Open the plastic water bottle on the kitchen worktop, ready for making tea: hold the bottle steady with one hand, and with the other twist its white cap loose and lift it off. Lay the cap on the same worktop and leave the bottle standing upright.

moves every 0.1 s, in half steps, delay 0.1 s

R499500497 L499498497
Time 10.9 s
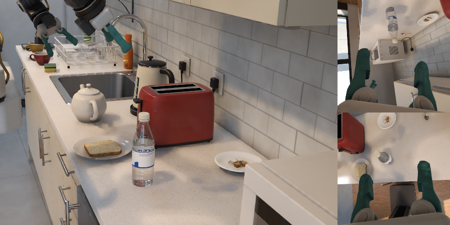C518 R474545506552576540549511414072e388507538 L422568602561566456576467556072e367478574

R502508501506508507500 L505500498504504501500
R506522502513522518500 L515500495509508505500
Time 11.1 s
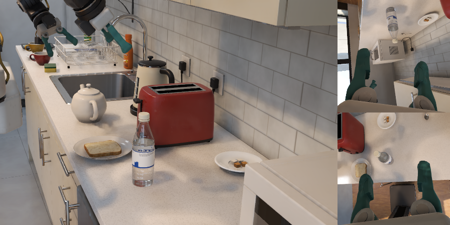C518 R474546506552576540548513413072e389507538 L423568602560566456577467555072e367478574

R510540506521540529500 L527502491514514509500
R512556509527554540500 L537504486518518513500
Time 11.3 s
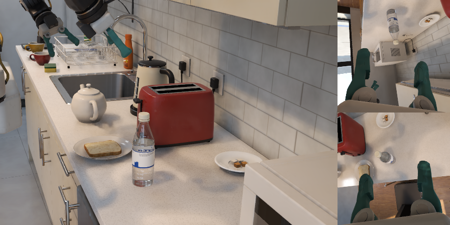C518 R475550507549578539535523409072e390507538 L425568601556570456580467550072e367478574

R512568509535568550500 L542506484521520517500
R511578511541578556500 L548506482523522517500
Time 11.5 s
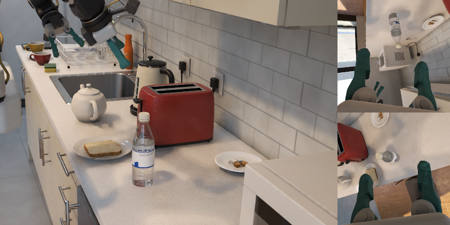C518 R476557508544582537509537408072e393508539 L429569600549576458585469542072e369478573

R510584508542584559500 L551504479524524516500
R505586508539584560500 L554504478523524513500
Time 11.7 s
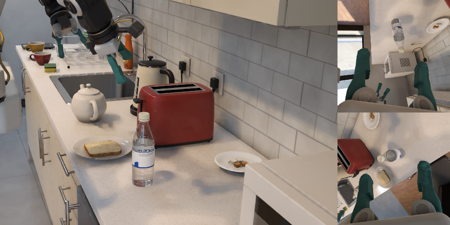C518 R477563509540584538483547413072e395508539 L433570598543581460589470535072e371478572

R502586507539584560500 L552504477521524512500
R497584507539584560500 L548504476519524512500
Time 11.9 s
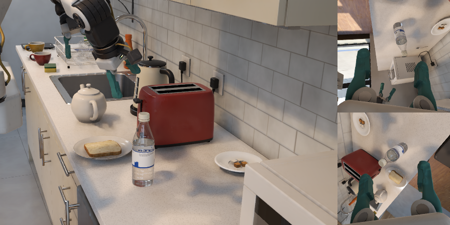C518 R478574511531587539442550436072e404507538 L440570596533587464594473522072e378479569

R493582506539586560500 L547504471518522509500
R489580506537586561500 L548506469519522507500
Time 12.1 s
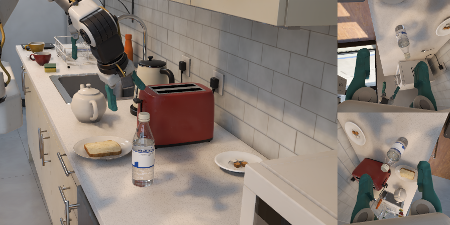C518 R478581511526587542422545456072e407507538 L444571594528590466596475515072e380479568

R486578510537586561500 L546506470519522507500
R485574511538584562500 L546506468516522508500
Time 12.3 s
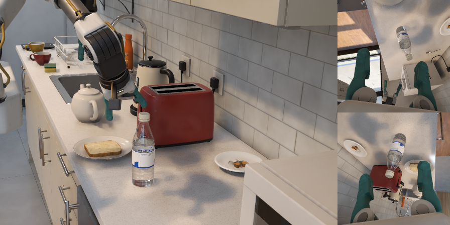C518 R477591513520586547403525496072e417507535 L450572590522593471597478503072e387481564

R484570513538584562500e568522483 L544508468514520508500
R484568515538582564500e568530485 L544508468515520506500
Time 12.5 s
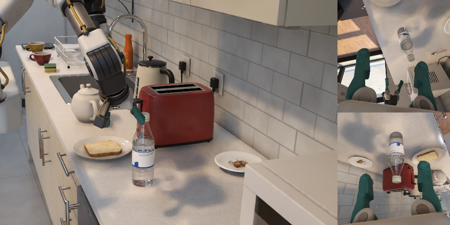C518 R476597514517584552402508519072e421508534 L454572588518595473598480497072e389482562

R480566518537582566500 L543508465515520506500
R480562520538582564500 L542508463513520505500
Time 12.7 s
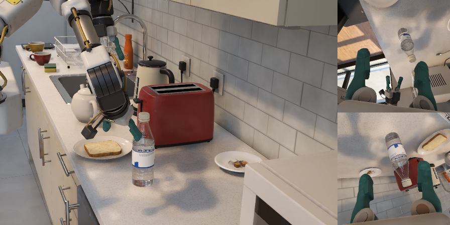C518 R474606516514579560417476551072e431512532 L460574584513597478598484487072e395485558

R481558521539580566500 L540510462511520504500
R484554524541578567500 L538510461512520502500
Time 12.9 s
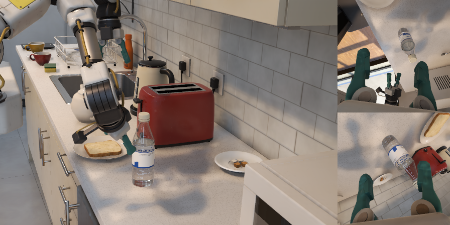C518 R472612519515573566443452566072e437515529 L464575580510598481597486480072e398487555

R486550525543578568500e556538470 L538512461512518502500
R487546527543576566500e553542469 L537512460512518502500
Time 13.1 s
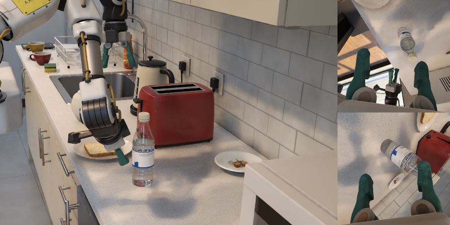C518 R471618521517567572475432569072e443518525 L468576576508599485596488473072e401489552

R487542529545574567500e550542465 L537512460509520504500
R490538531549572568500 L535512460509520504500
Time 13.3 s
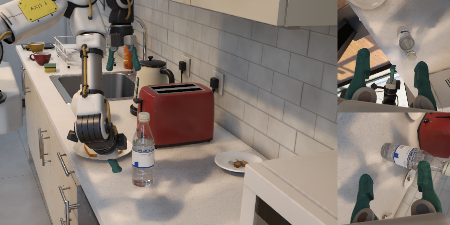C518 R470622524522559577510420559072e448523522 L472577572505599488594491466072e404492550

R495534530551572569500 L533516459510518502500
R499530530553568568500 L534516457508518501500
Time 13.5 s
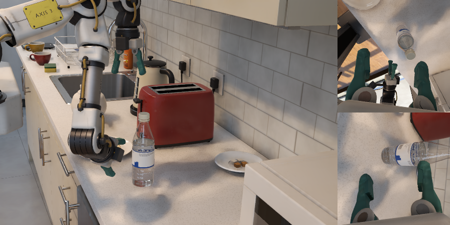C518 R470626528529551581542417537072e454527517 L476579568503600491591493459072e406495547

R503528531556566566500e541550449 L532516456508518501500
R508524531560566566500e537552448 L529518458508518501500
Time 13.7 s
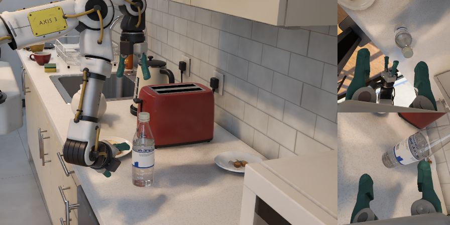C518 R470629531537543582566426509072e458532511 L480581564502600494588495454072e409498545

R510520530563564565500e533556442 L527522457506518500500
R513518528566562564500e529554441 L525524456506518502500
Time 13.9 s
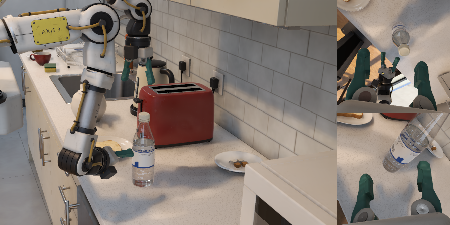C518 R471631534545537582578439485072e460534509 L482583560501600496586497449072e410499544

R516514525562556556500e521556444 L521524461504516501500
R516508519555546547500e516548453 L515522467504514500500
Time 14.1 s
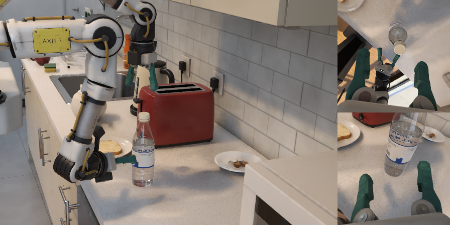C518 R473633537555529578582464456072e463540503 L485585555500600498583499444072e412503542

R513506511543534534500e509534465 L509518478503510499500
R507504509534524524500e507530464 L505512482503508499500
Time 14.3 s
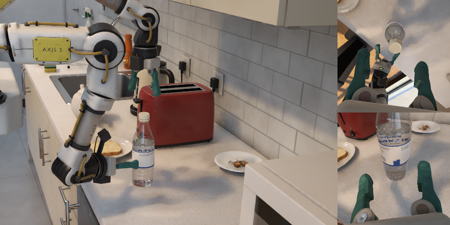C518 R475633538563524574578486439072e464545498 L487588552500600500580500440072e414505541

R504502506520514514500e505520470 L499508491
L499502497500502500500
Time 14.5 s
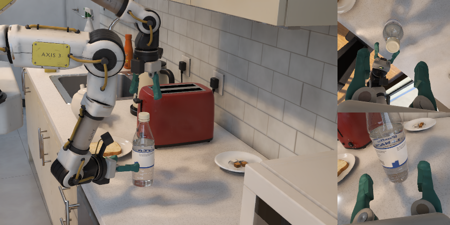C518 R476634539567521572573498432072e465548494 L487589551500600500579500438072e415507540

hold
hold
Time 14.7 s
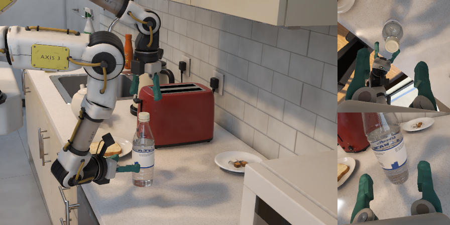C518 R476634539567521571573500431072e465549492 L487589550500600500578500438072e415507540

hold
R497498501500500500500
L496498500
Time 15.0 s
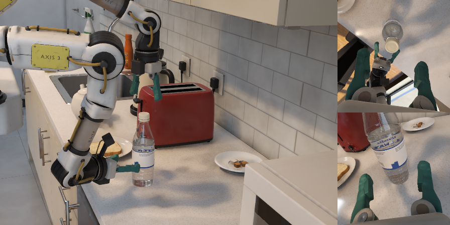C518 R476634539567521571573500431072e465549492 L487589551500600500578500438072e415507540

L493496502
hold
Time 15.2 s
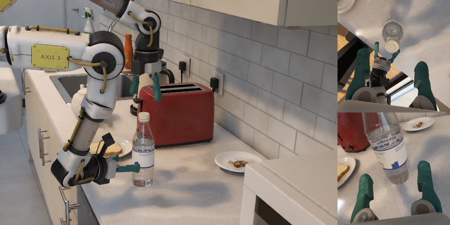C518 R476634539567521571573500431072e465549492 L487589551500600500578500438072e415507540

hold
hold
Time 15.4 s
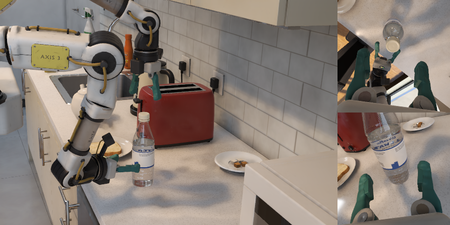C518 R476634539567521571573500431072e465549492 L487589551500600500578500438072e414507540

R505504515e502504490 L496502500
R516506530e502508484 L495508502
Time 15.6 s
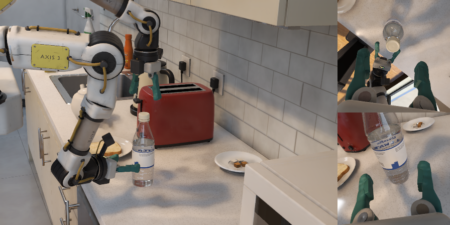C518 R477634540567521571573500431072e465549492 L487589551500600500578500438072e414507540

R530506544e500508494 L493516502
R539504549498500499500 L493520502
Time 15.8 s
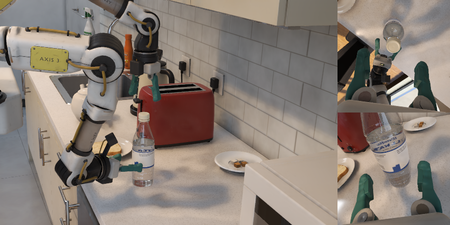C518 R480635544567521571573500431072e465550491 L487591551500600500578500438072e415507539

R540500547 L493520502
R534498541 L495518502
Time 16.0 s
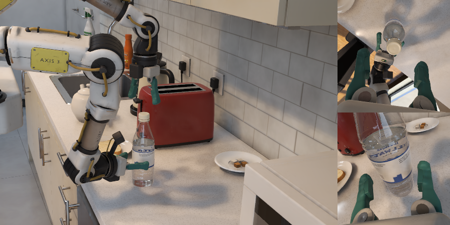C518 R484636549567521571573500431072e465550492 L486593551500600500578500438072e415508539

R523498528 L496512500
R513498518500500500488 L496508499
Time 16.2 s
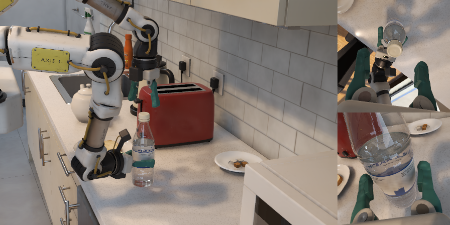C518 R487636552567521571573500431072e465550493 L486595551500600500578500438072e416508539

R505498508
R500498504 L497500501
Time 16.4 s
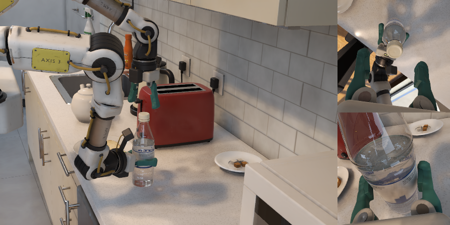C518 R488636553567521571573500431069e465550493 L486595551500600500578500438072e416509539

R499498504
hold
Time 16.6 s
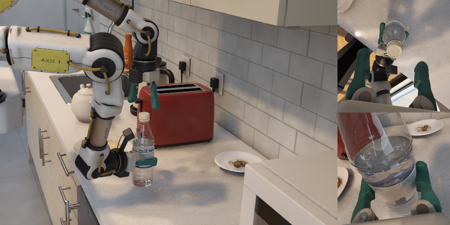C518 R488636553567521571573500431064e465550494 L486595551500600500578500438072e416509539

hold
R497498501500500500494
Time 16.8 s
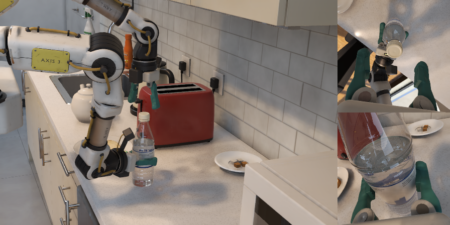C518 R488636553567521571573500431064e465550494 L486595551500600500578500438072e416509539

hold
hold
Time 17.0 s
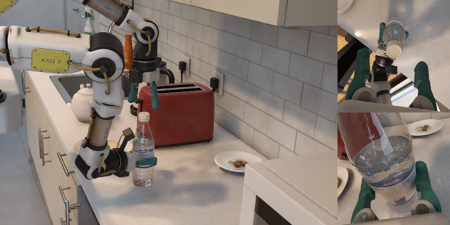C518 R488636553567521571573500431063e465550494 L486595551500600500578500438072e416509539

hold
hold
R495496502
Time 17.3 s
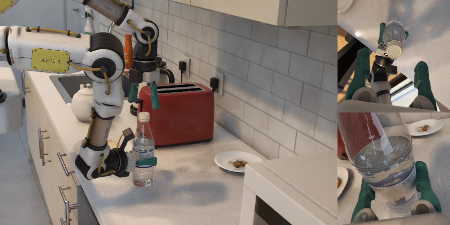C518 R488636553567521571573500431063e465550494 L486595551500600500578500438072e416509539

hold
hold
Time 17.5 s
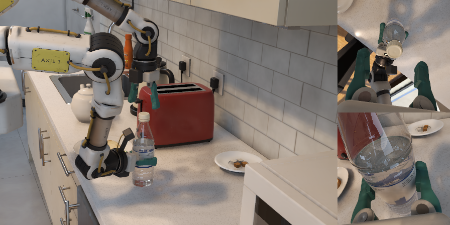C518 R488636553567521571573500431063e465550494 L486595551500600500578500438072e416509539

hold
L496508500500500500489
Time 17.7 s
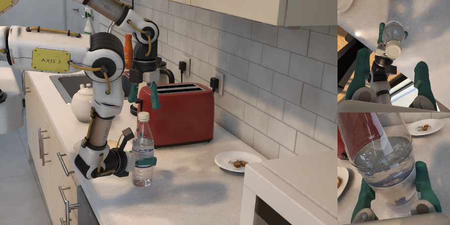C518 R488636554567521571573500431063e465550494 L486595551500600500578500438072e416509539

L497518501500500500474
L497528501
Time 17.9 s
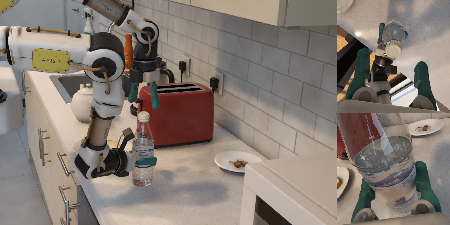C518 R488635554567521571573500431063e465550494 L486597551500600500578500438072e416510539

L499528502
L497524501
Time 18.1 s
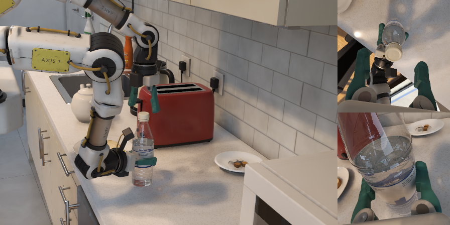C518 R488635554567521571573500431063e465550494 L486600551500600500578500438066e417511539

L496516500
L496508500
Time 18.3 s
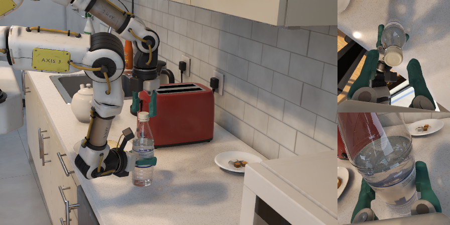C518 R488635554567521571573500431063e465550494 L486602551500600500578501438046e418512539

hold
hold
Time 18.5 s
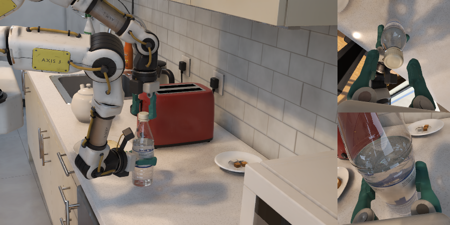C518 R488635554567521571573500431063e465550494 L486603551500600500578500438046e418512539

L497498501500500500460
L497498501500500500460
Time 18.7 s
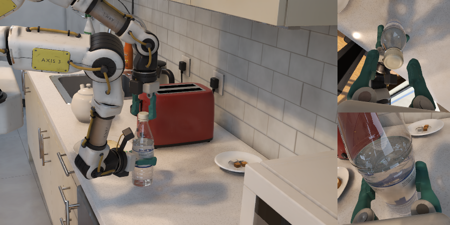C518 R488635554567521571573500431063e465550494 L486603551500600500578500438046e418512539

L496498500501500498460
hold
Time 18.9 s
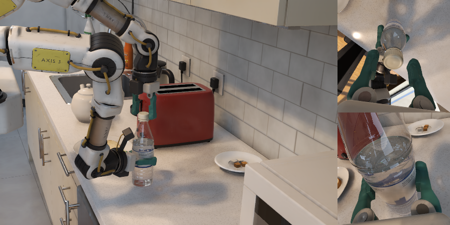C518 R488635554567521571573500431063e465550494 L486603551500600500578500438045e418512539

L496496500500500500462
hold
